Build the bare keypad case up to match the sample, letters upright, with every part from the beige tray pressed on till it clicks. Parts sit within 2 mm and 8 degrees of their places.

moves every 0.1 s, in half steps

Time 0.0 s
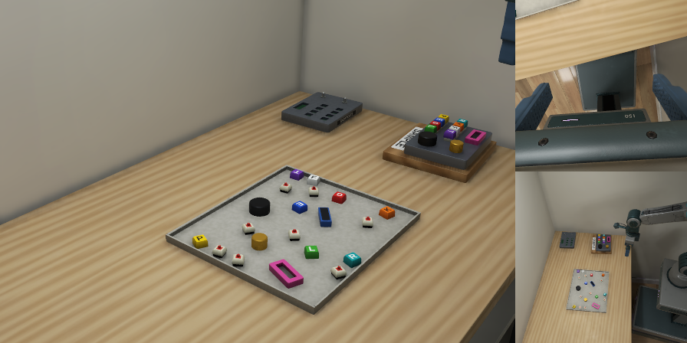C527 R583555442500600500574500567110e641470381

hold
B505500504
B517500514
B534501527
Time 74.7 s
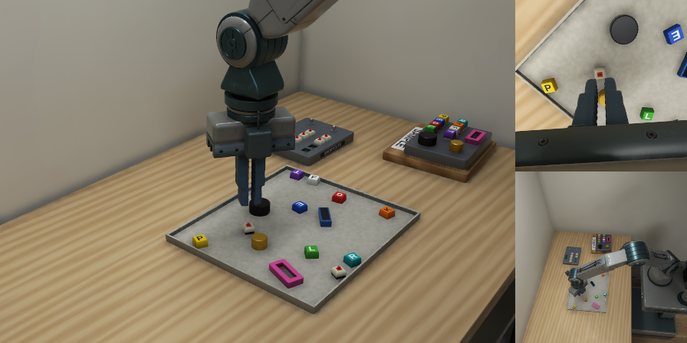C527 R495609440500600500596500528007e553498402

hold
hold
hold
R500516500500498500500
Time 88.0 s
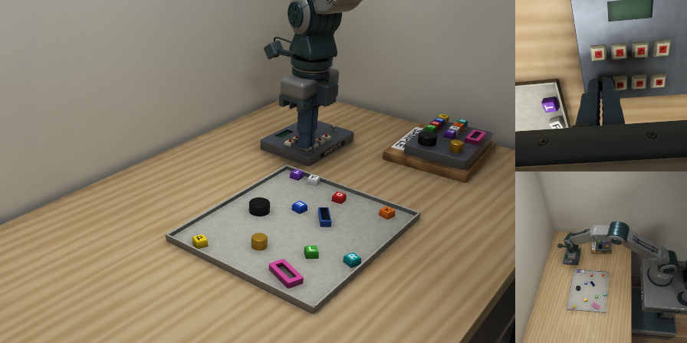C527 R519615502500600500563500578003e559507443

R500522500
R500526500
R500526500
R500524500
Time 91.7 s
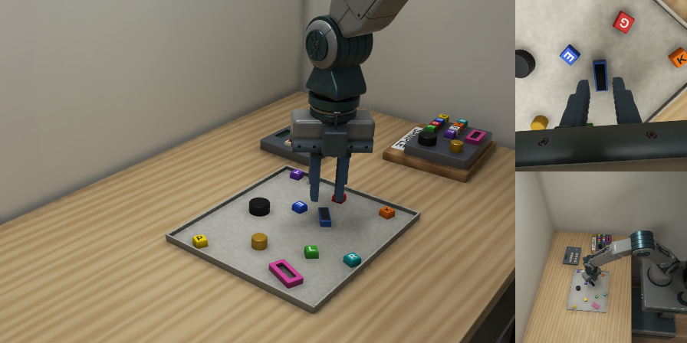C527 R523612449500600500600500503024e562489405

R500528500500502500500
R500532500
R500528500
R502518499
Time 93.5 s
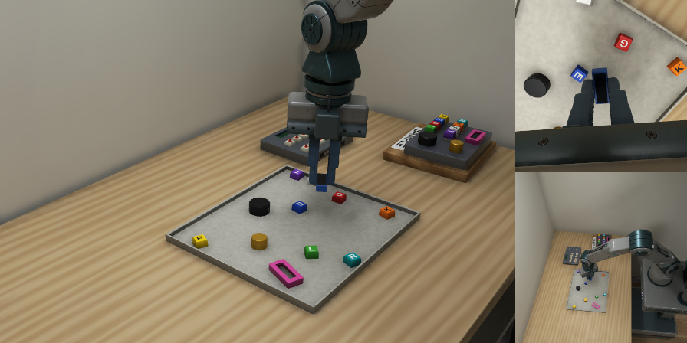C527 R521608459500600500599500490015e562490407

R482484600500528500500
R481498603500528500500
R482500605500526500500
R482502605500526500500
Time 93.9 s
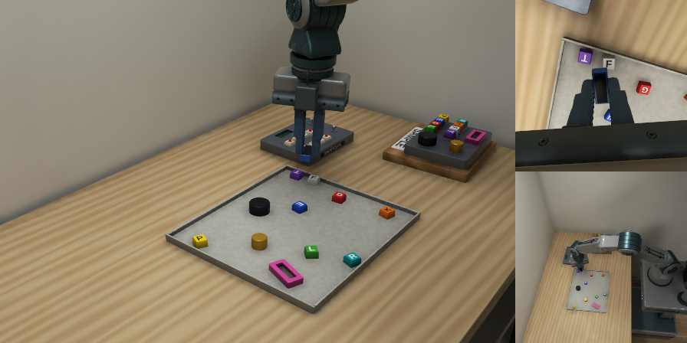C527 R517607480501600500596499470015e555498417

R482500605501526502500
R481502606501528502500
R482500605501528502500e477562563
R483500602500526500500e481566565
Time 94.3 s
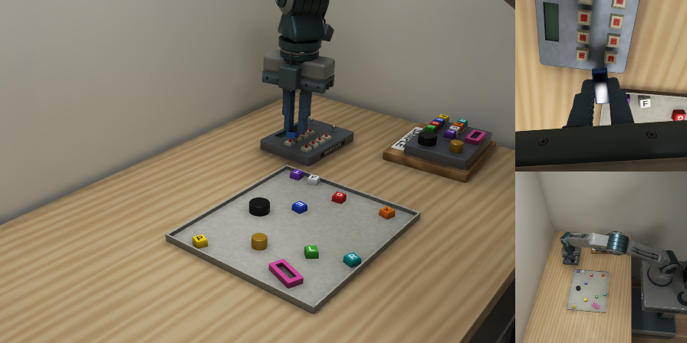C527 R513607502500600500588500452015e550510431

R483502597500524500500e487568568
R485508586501522502500
R488516570501520502500
R492524543501514502500
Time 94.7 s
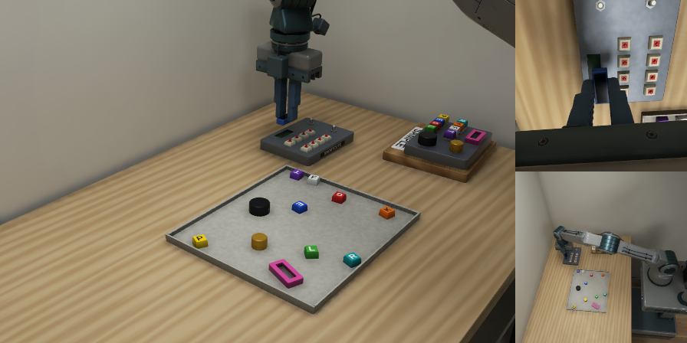C527 R510609518500600500579500439015e549523444

R496528519501508502500
R499520506
R500506500
hold
hold
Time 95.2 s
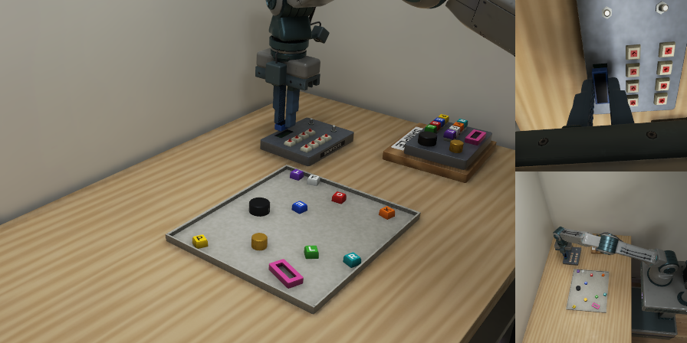C527 R510612520499600500578500437015e548526446

R500508500500502500500
R500514500
R500516500
R500510500
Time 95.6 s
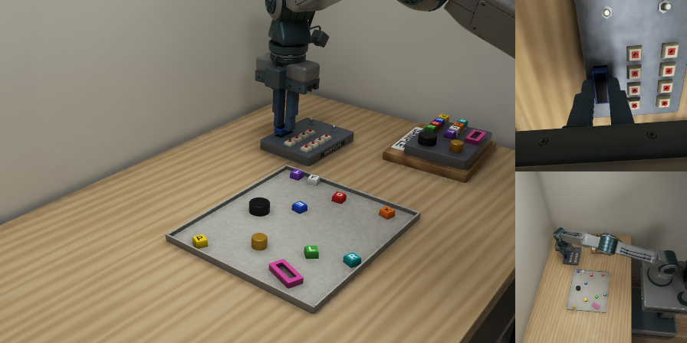C527 R509615520500600500577500437015e548528447

R502508499
R500510500
R500514500
R500518500
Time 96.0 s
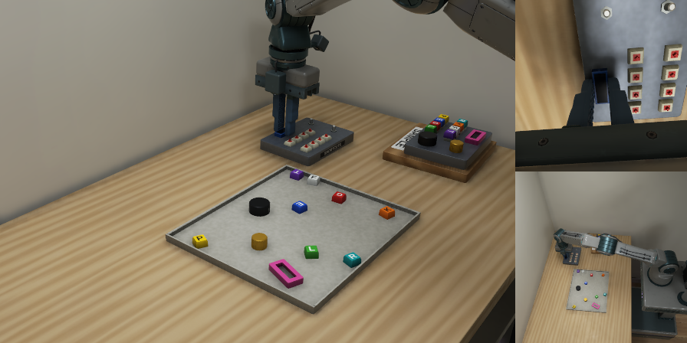C527 R509616520500600500577500437015e548528447

R500524500
R500530500
R500530500
R500526500
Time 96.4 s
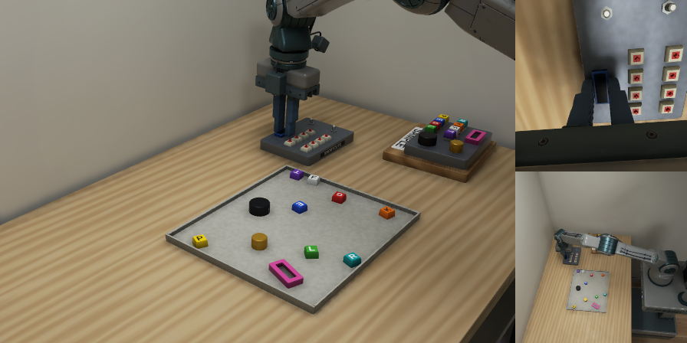C527 R510617520499600501577501437015e548529447

R500512500
R500498500
R500494500499500498500
hold
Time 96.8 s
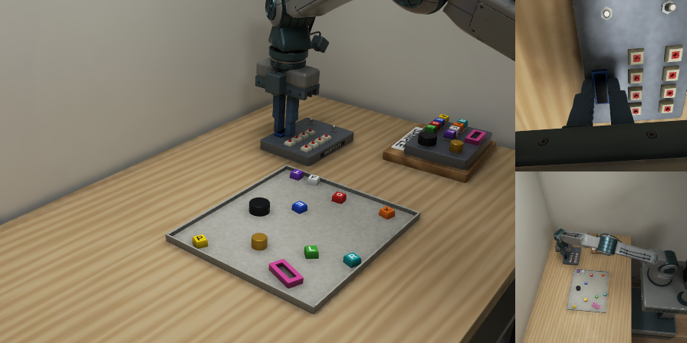C527 R510617520500600500577500437015e548528447

hold
R500494500500500500510
R500494500500500500507
hold
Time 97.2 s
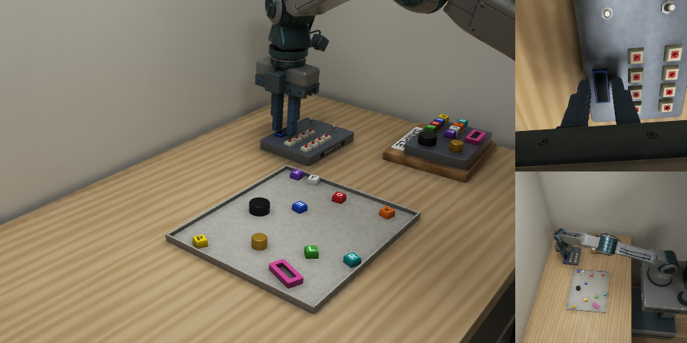C527 R509616520500600500577501437022e548528447

hold
hold
R499500498
hold
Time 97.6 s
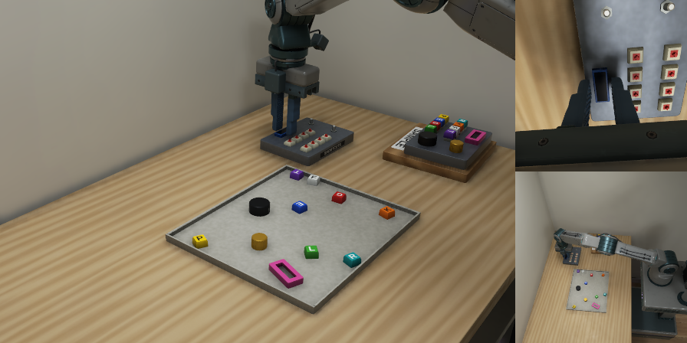C527 R509616520500600500577500437022e548528447

hold
R503500501
R502496499
R501476494500496500500
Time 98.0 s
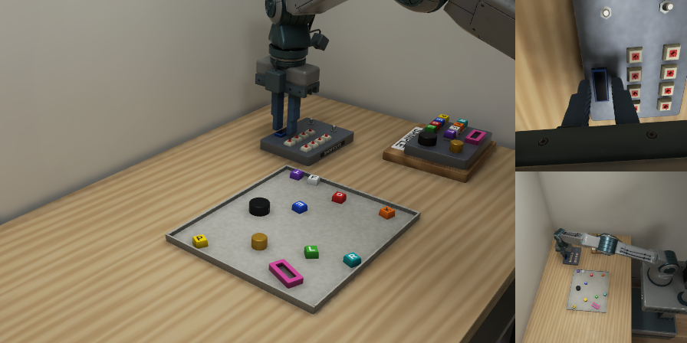C527 R509615519500600500577500437022e548528447

R500456481500492500511
R498460446500480500500
R496478410500470500500
R494492389500464500500
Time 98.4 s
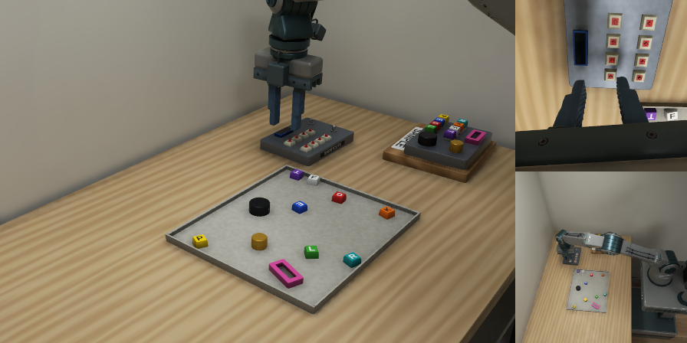C527 R509609506499600500587501450033e548518438

R495496386500464500500e501442421
R499498388499464498500
R498500387499464498500
R496498388500464500500
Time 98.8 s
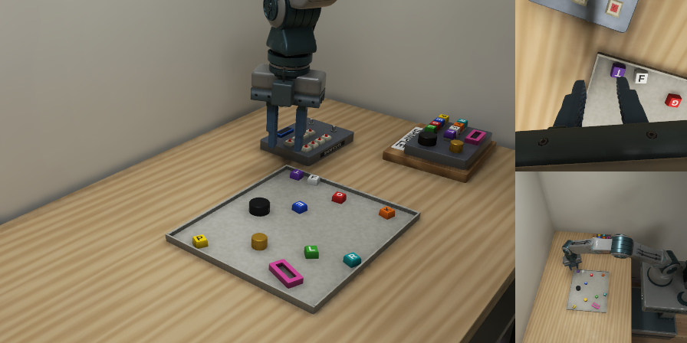C527 R509609483499600500597501475033e550506423

R496498388500464500500
R495500386499464498500
R496500388499464498500
R496500388500464500500
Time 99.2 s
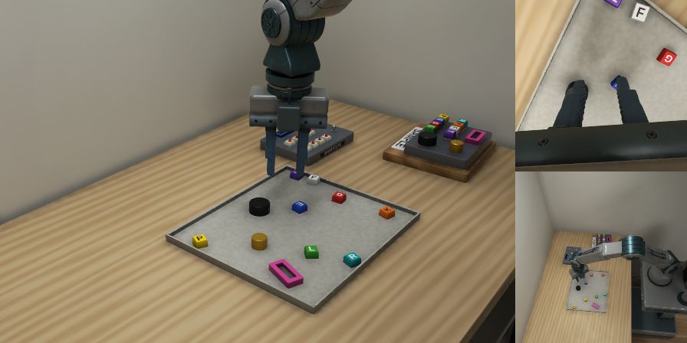C527 R508609459500600500600500501033e554497410

R498498387500464500500
R497500385499464498500
R496500388499464498500
R496500388500464500500
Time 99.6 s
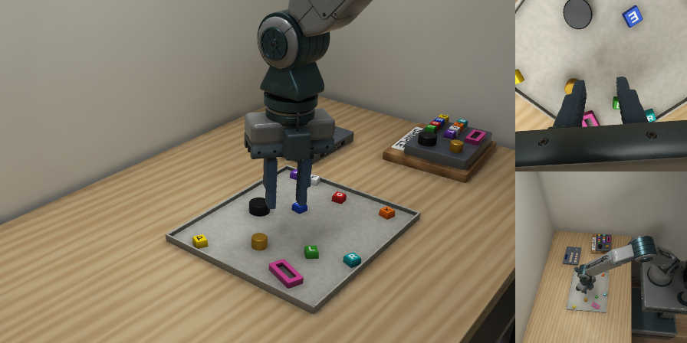C527 R508609435500600500596500527033e559491400

R496500392500466500500
R499502403500468500500
R498508420500474500500
R497516445500480500500
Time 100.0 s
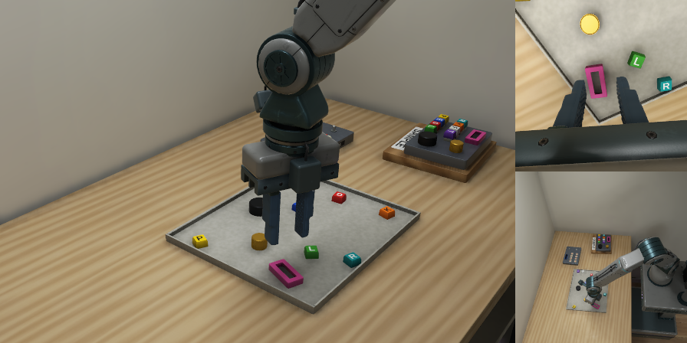C527 R507610416500600500588500547033e563488392

R499522469499488498500e488510486
R500516488497494499500e490508492
Re496502498
hold
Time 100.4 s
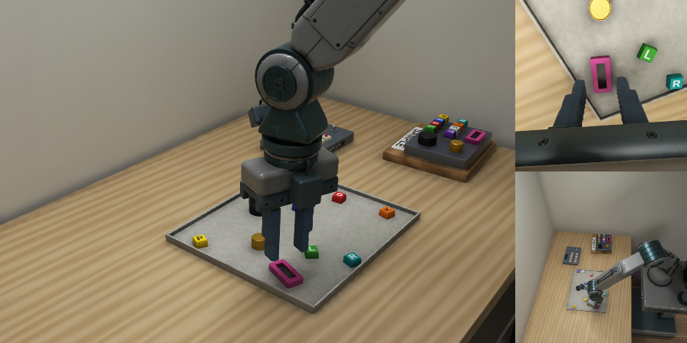C527 R507612414500600500586500551033e562490390

hold
R500516500
R502530499
R502536499
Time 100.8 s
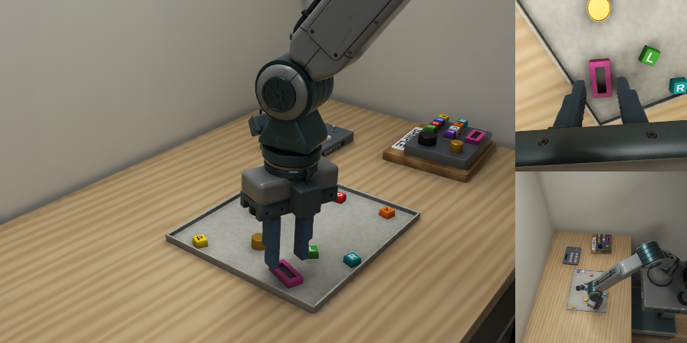C527 R507616414500600499586500550033e560491390

R500532500
R501522502
R501514502
hold
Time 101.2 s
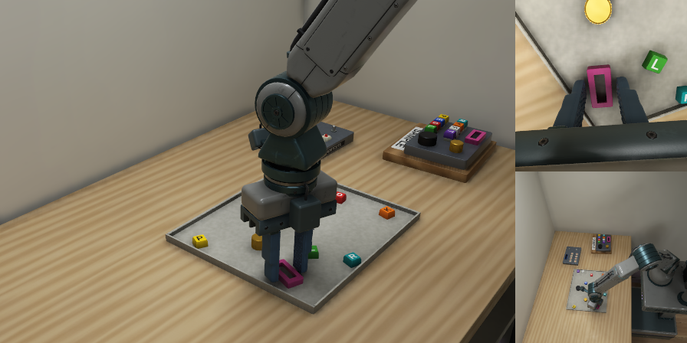C527 R507621414500600499586500550033e557494391

hold
hold
R500500500500500500467
hold
hold
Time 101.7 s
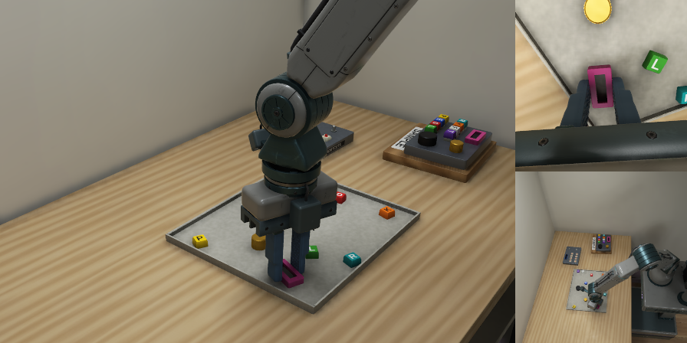C527 R507621414500600499586500550023e557494391

hold
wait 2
R501472504500504500500
R500446514500510500500
R501436545500520500500
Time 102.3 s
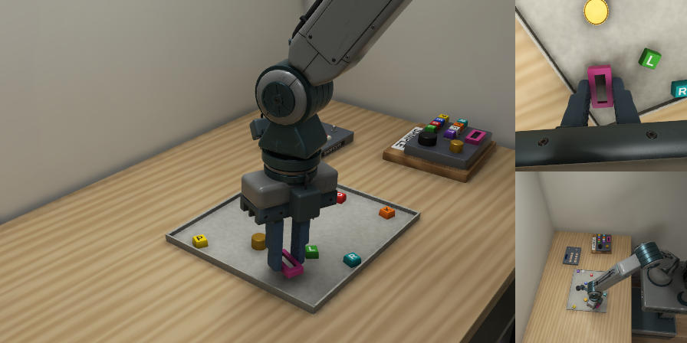C527 R507615415500600499588501548023e560491390

R503448582502530499500
R502470606500536500500
R505488614500536500500
R505498617500536500500
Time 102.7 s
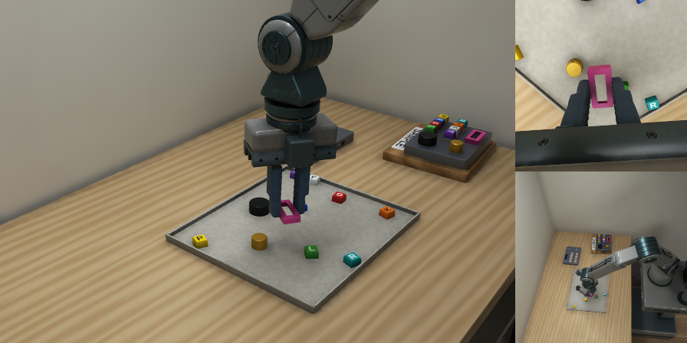C527 R508608434500600500597500526023e560490397

R503500618500536500500
R505500617500536500500
R505500617502536499500
R505500617503536501500
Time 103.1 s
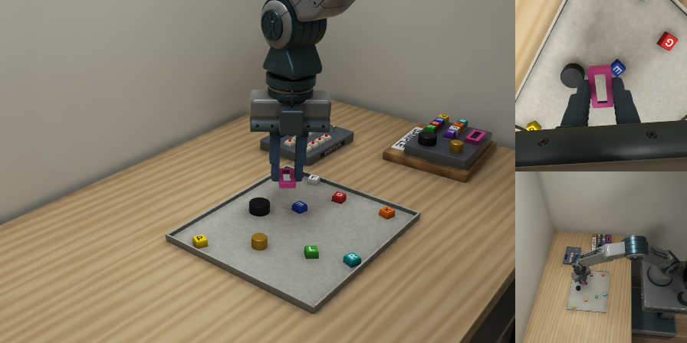C527 R508608459500600500600500500023e555496409

R505502617501536502500
R505502617500536500500
R502500616500536500500e476548561
R502500616501536502500e478552562
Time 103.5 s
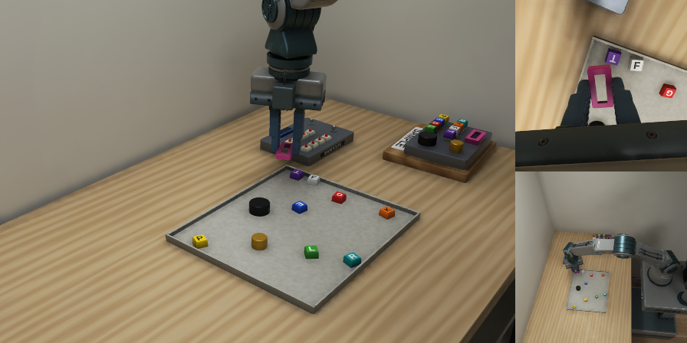C527 R509608483501600500596499474023e550505421

R505500617501536502500
R506500615500536500500
R504502612500534500500
R504506600501530502500
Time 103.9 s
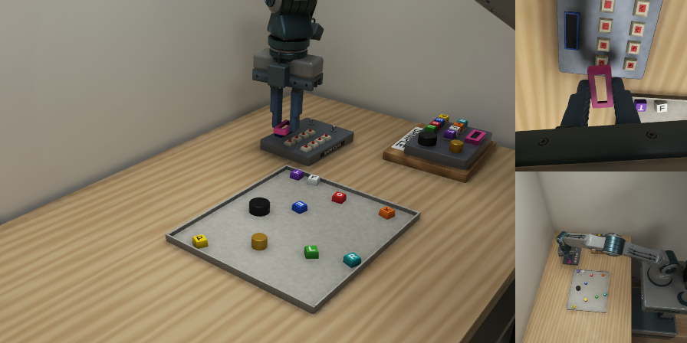C527 R509608507501600499586499450023e548517437

R504514583501526502500
R503522553501520502500
R499528524500512500500
R498520508
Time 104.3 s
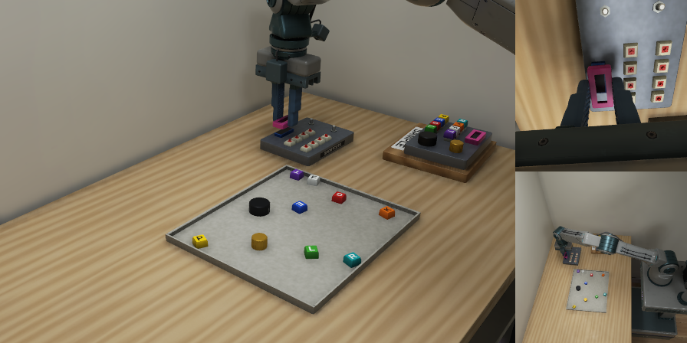C527 R510612519500600500578500437023e548527446

R498508501
hold
R502498499
hold
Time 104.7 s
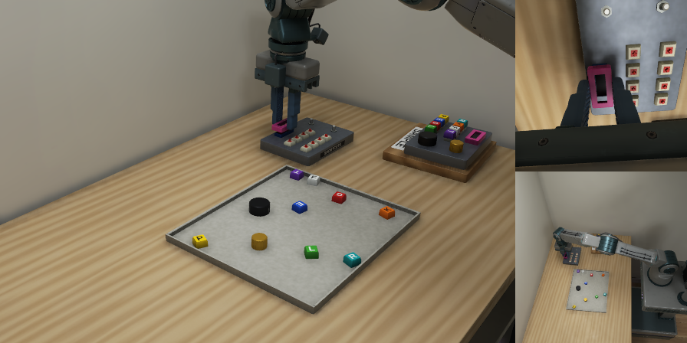C527 R509613520500600500578500437023e548527446

R500506500500502500500
R500512500
R500512500500502500500
R500510500
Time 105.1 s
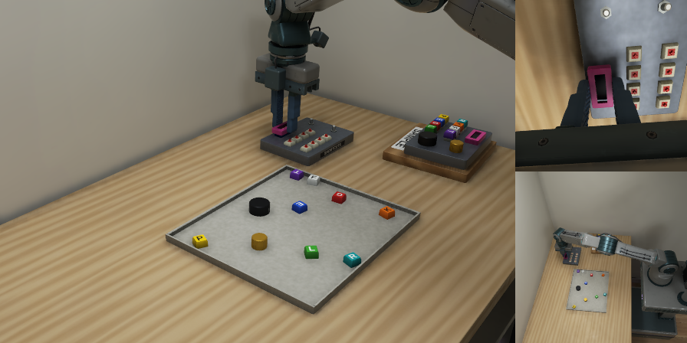C527 R510615520500600500577500436023e548528447

R500514500
R500520500
R500522500
R500530500
